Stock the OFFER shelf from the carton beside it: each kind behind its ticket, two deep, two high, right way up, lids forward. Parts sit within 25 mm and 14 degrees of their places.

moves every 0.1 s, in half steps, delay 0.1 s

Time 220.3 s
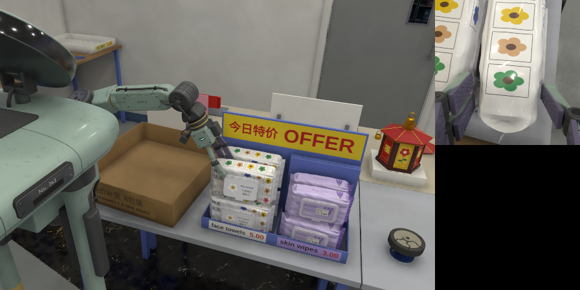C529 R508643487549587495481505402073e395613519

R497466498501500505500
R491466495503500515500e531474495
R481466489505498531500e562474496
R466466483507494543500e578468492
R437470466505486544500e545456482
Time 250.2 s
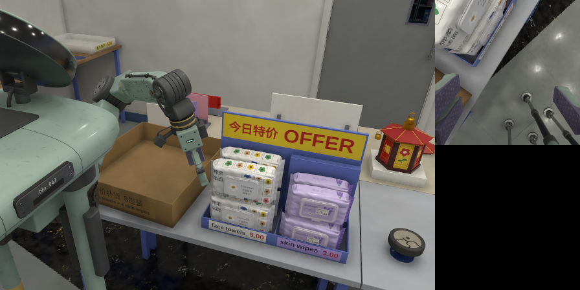C529 R491629452527596507523500403097e420600513

hold
hold
hold
hold
hold
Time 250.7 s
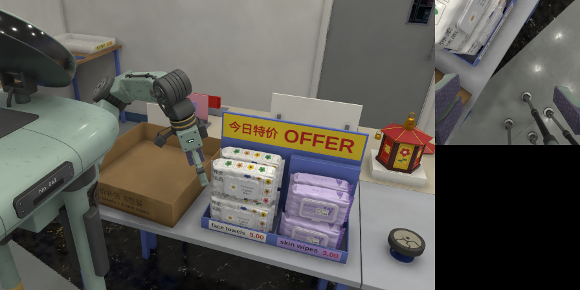C529 R491629452527596507523500403097e420600513

hold
hold
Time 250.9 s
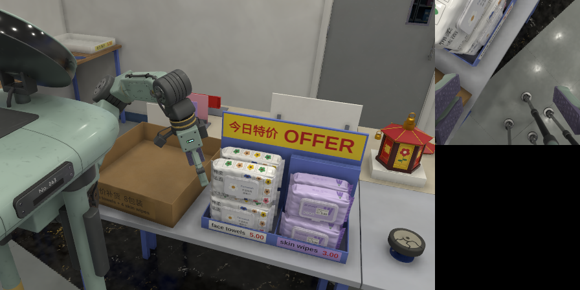C529 R491629452527596507523500403097e420600513

hold
hold
hold
hold
hold
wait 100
done
